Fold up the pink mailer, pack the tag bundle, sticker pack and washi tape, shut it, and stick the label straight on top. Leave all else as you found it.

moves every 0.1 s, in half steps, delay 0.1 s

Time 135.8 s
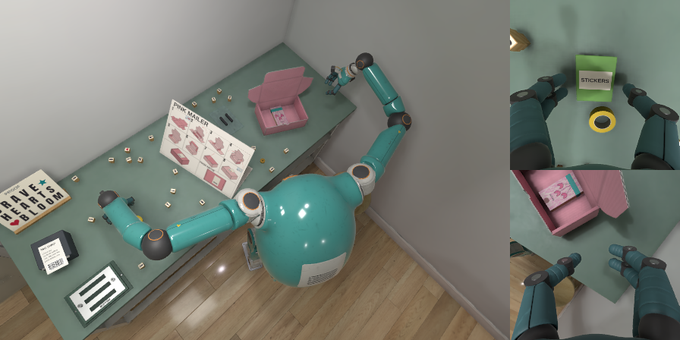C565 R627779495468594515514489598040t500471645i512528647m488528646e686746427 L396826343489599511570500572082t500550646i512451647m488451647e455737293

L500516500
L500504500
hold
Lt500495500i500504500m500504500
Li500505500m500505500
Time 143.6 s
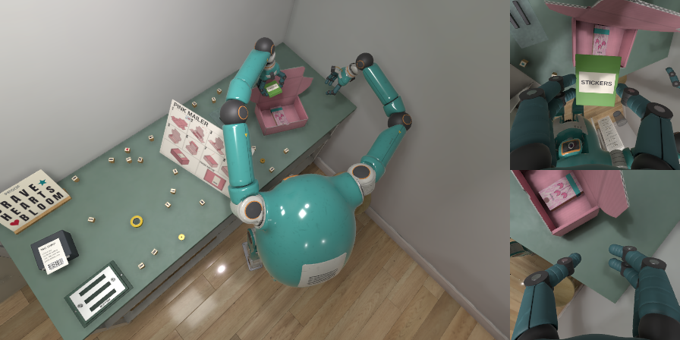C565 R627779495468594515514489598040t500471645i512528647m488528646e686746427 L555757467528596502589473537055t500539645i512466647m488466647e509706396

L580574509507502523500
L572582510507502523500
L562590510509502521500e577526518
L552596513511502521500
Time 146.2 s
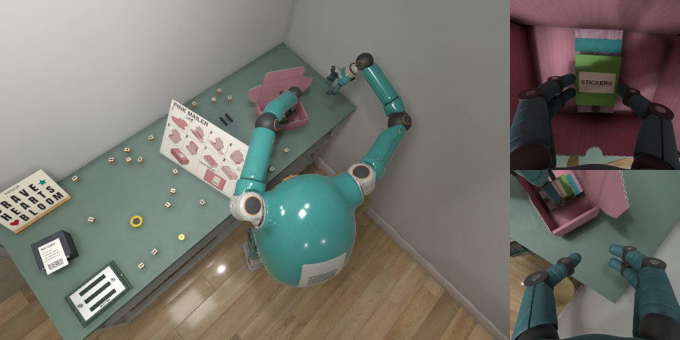C565 R627779495468594515514489598040t500471645i512528647m488528646e686746427 L577824478495599515595500532060t500541645i512464647m488464647e542741409

Lt500504500
Lm500494500
hold
hold
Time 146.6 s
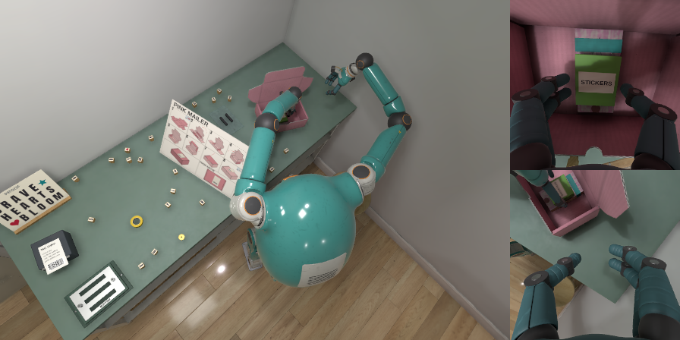C565 R627779495468594515514489598040t500471645i512528647m488528646e686746427 L577824478495599515595500532075t500547646i512455647m488455647e542741409

hold
L502500500
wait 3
L502476500
L502450498
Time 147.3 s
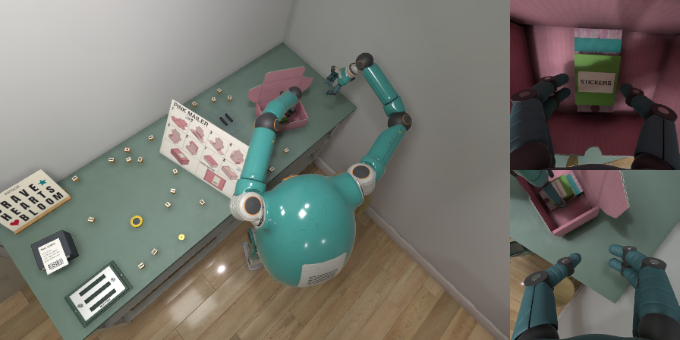C565 R627779495468594515514489598040t500471645i512528647m488528646e686746427 L577823477495599515595500532075t500547646i512454647m488455647e542741409

L499430494502500498500
L497424490503500492500
L486428486509500481500
L475438479514500472500
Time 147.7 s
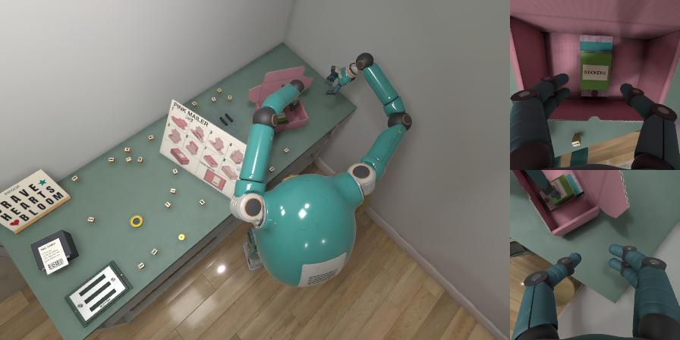C565 R627779495468594515514489598040t500471645i512528647m488528646e686746427 L577808476500598517595494532075t500547646i512454647m488455647e538730407

L468438472515500466500e396414466
L465438468515500466500e397428460
L463436469515500466500e395444454
L463434467513500466500
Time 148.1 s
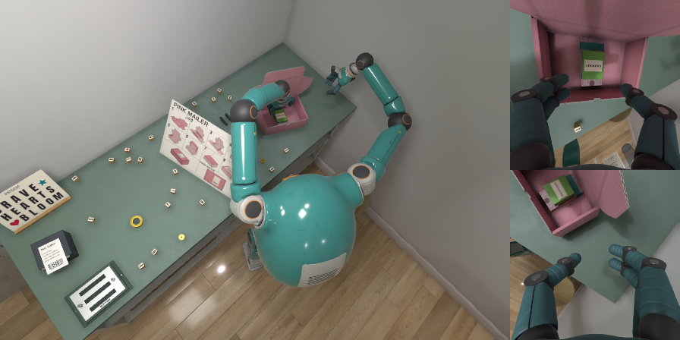C565 R627779495468594515514489598040t500471645i512528647m488528646e686746427 L570794471524592530590467530075t500547646i512454647m488455647e517711400

L461434465513500466500t500496500i500502500m500503500
L459434463513500466500t500498500m500502500
L457432464513500466500t500496500i500503500m500503500
L455432464513500466500t500501500i500501500m500500499
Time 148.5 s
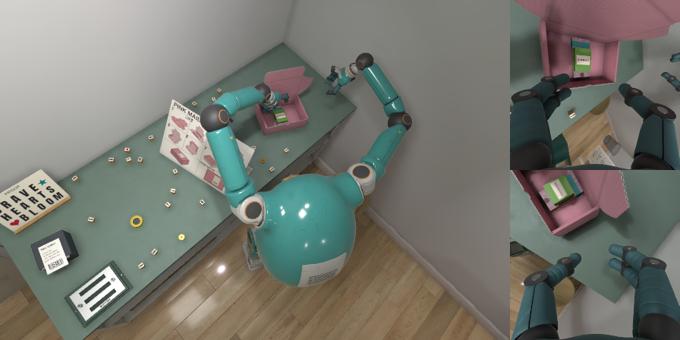C565 R627779495468594515514489598040t500471645i512528647m488528646e686746427 L562778463547579540577442525071t500544646i512456647m488456647e493704388

L452432462513500464500t500501500m500499500
L450434460513500464500t500501500m500499500
L446432459513502464500
L446432457511502464500
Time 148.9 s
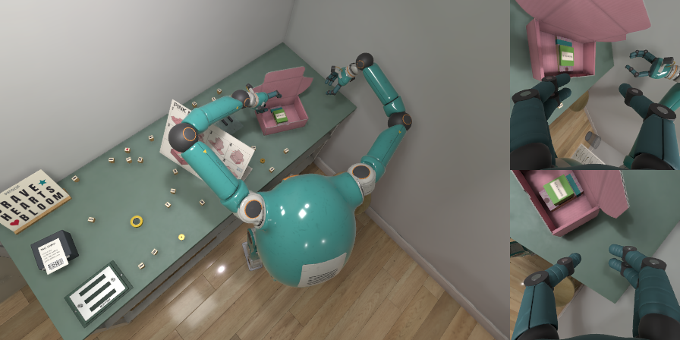C565 R627779495468594515514489598040t500471645i512528647m488528646e686746427 L552763454566559547558421517071t500545646i512456647m488456647e469710372

L441432454509500464500
L437434450509500462500
L432438447507502463500
L430442445505502465500
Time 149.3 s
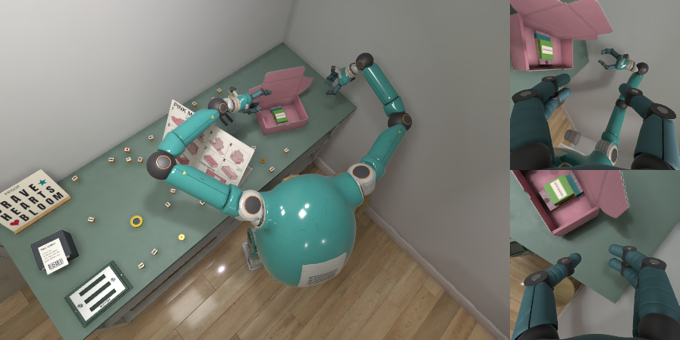C565 R627779495468594515514489598040t500471645i512528647m488528646e686746427 L538747444579535551534407511071t500545646i512456647m488456647e452724354

L428446443504502467500
L423454442500502470500
L421466438496504474500
L419476439491504479500
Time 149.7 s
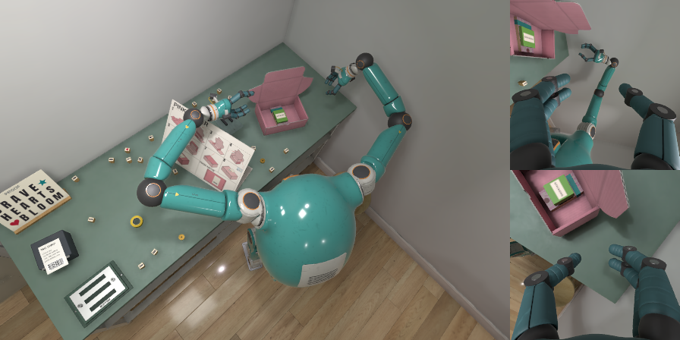C565 R627779495468594515514489598040t500471645i512528647m488528646e686746427 L521736431585515550511401510071t500545646i512456647m488456647e447731333

L415488437488504486500
L412502435485504492500
L414516435479504497500e510504442
L417526437476504501500
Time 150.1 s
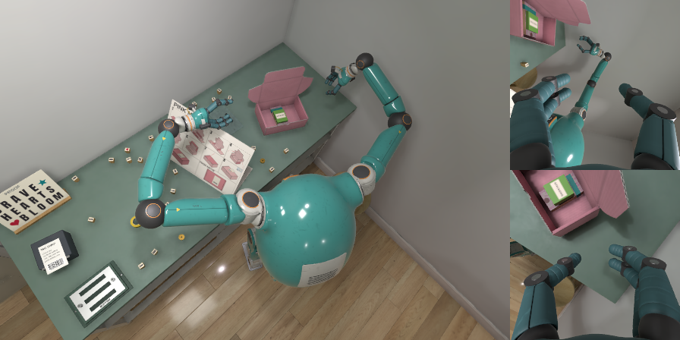C565 R627779495468594515514489598040t500471645i512528647m488528646e686746427 L502734416587511547503402519071t500545646i512456647m488456647e449730315

L419536439475504508500
L421546442471502512500
L424550444470502516500
L428554445470500518500
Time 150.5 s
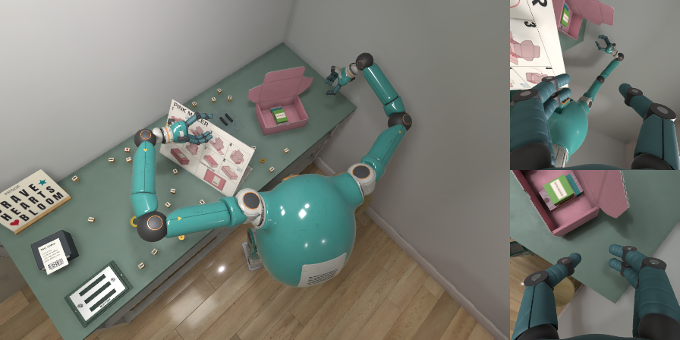C565 R627779495468594515514489598040t500471645i512528647m488528646e686746427 L484743403587525543509408537071t500545646i512456647m488456647e451731305

L430558445471498520500
L430562445471498524500
L434562447471498524500
L434564447471496526500
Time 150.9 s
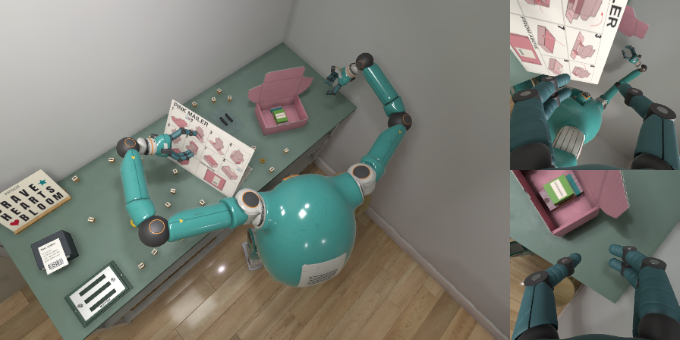C565 R627779495468594515514489598040t500471645i512528647m488528646e686746427 L468756390580547536522421557071t500545646i512456647m488456647e453729301

L436564448473494526500
L438566448474492528500
L438568446474492530500
L438566446474492530500e508498487
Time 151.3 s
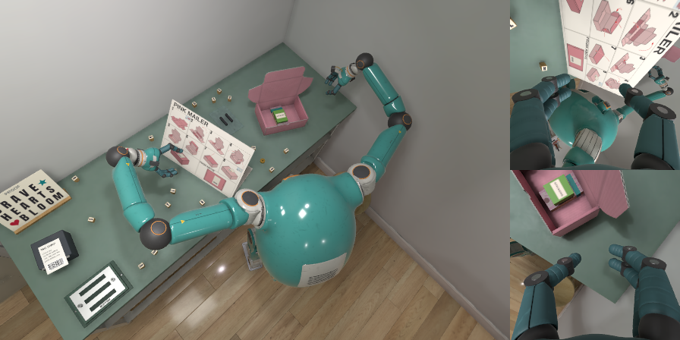C565 R627779495468594515514489598040t500471645i512528647m488528646e686746427 L454771378567569528532439573071t500545646i512456647m488456647e455727299

L440566446476490530500
L442568443478488529500
L444568443478486529500
L444568443478486531500
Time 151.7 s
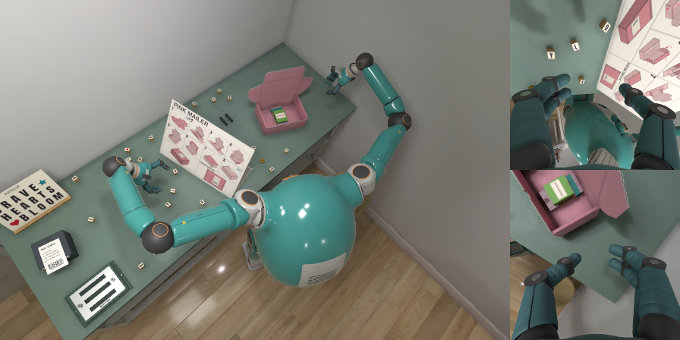C565 R627779495468594515514489598040t500471645i512528647m488528646e686746427 L440787366548586519536461585071t500545646i512456647m488456647e457726296

L444566443480484533500
L443566439482484533500
L445564437484484532500
L447564437484482532500e514492486
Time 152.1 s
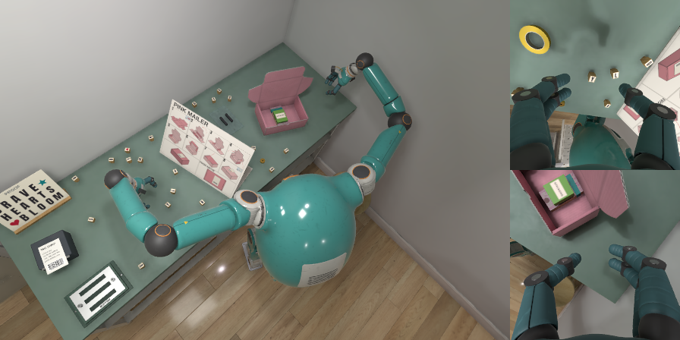C565 R627779495468594515514489598040t500471645i512528647m488528646e686746427 L427802352524597510532483593071t500545646i512456647m488456647e460723294

L450560432486480532500
L454556432490478530500
L463542436493480523500
L475528449494486517500
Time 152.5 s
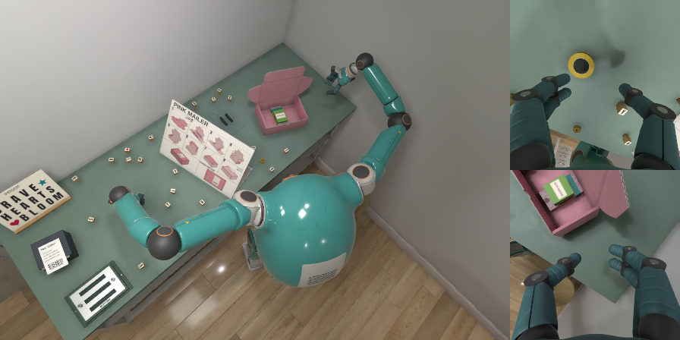C565 R627779495468594515514489598040t500471645i512528647m488528646e686746427 L415815337501600502519498598071t500545646i512456647m488456647e463720291

L488512471497492508500
hold
L500500500
hold
L500504502
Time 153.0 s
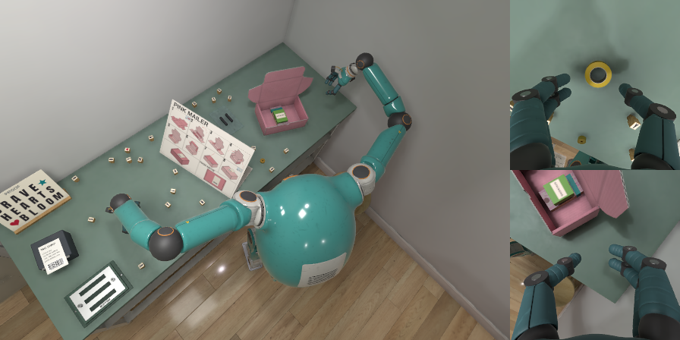C565 R627779495468594515514489598040t500471645i512528647m488528646e686746427 L413818332495600501514500599071t500545646i512456647m488456647e464719290

L497516506
L493528509500500502500
L493534509
L497534505
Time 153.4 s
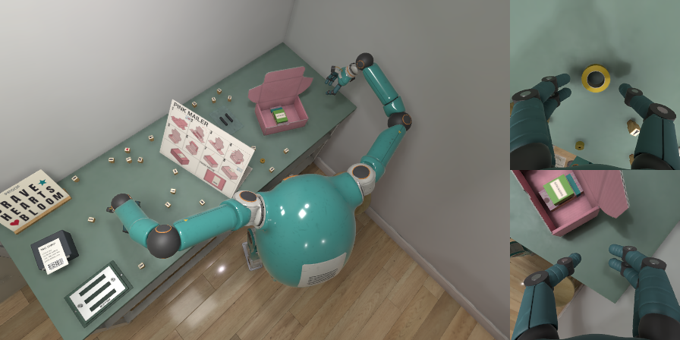C565 R627779495468594515514489598040t500471645i512528647m488528646e686746427 L412822333495600501514500599071t500545646i512456647m488456647e462720292

L498532502
L500528500
L500518500
L500506500
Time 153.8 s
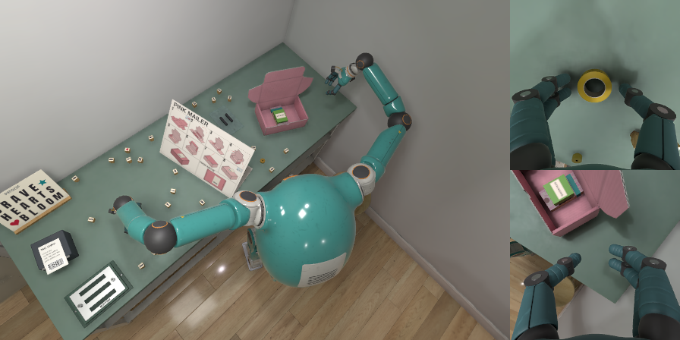C565 R627779495468594515514489598040t500471645i512528647m488528646e686746427 L412829334495600501514500599071t500545646i512456647m488456647e459722296

hold
Lt500496500i500504500m500504500
Lt500495500i500505500m500505500
Lt500495500m500505500
Lt500495500i500505500m500505500
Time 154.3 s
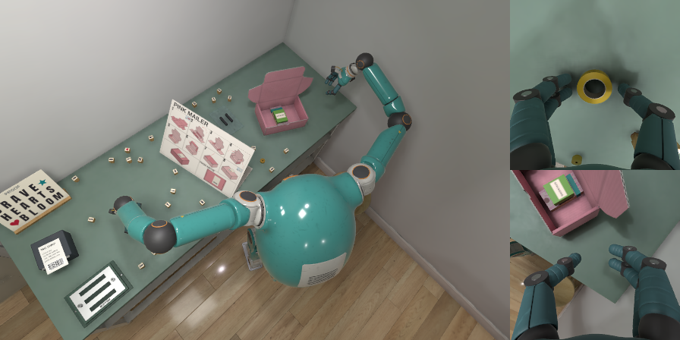C565 R627779495468594515514489598040t500471645i512528647m488528646e686746427 L412829334494600501514500599066t500542646i512459647m488459647e459722296

Lt500495500i500505500m500505500
Lt500495500i500505500m500505500
Lt500495500i500505500m500505500
Lt500495500i500505500m500505500
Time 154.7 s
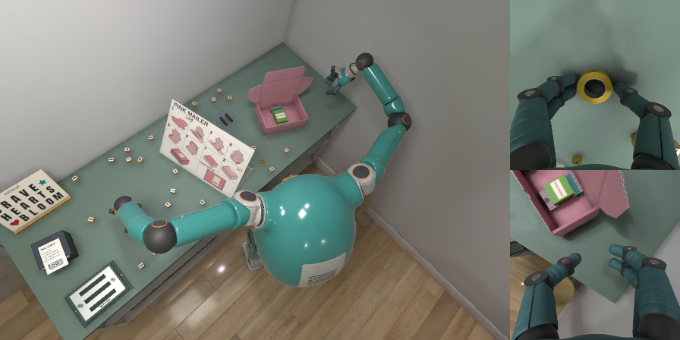C565 R627779495468594515514489598040t500471645i512528647m488528646e686746427 L412829334494600501514500599055t500536646i512464647m488464647e459722296

Lt500495500i500506500m500505500
Lt500495500i500506500m500505500
Lt500495500i500506500m500505500
Lt500499500i500501500m500501500
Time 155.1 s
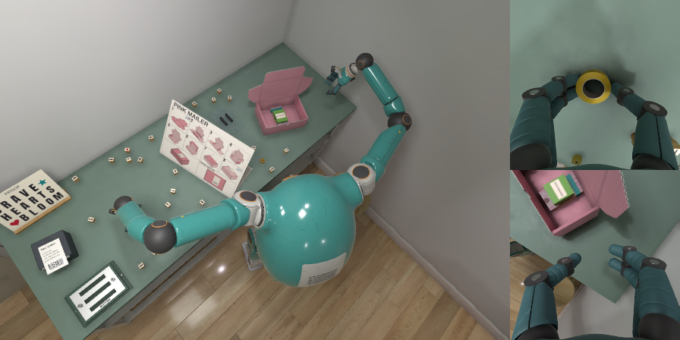C565 R627779495468594515514489598040t500471645i512528647m488528646e686746427 L412829334494600501514500599044t500531646i512471647m488470647e459722296

Lt500495498i500504498m500503499
Lt500490498i500507498m500506499
Lt500488497i500509498m500508498
hold
Lt500488497i500510498m500509498
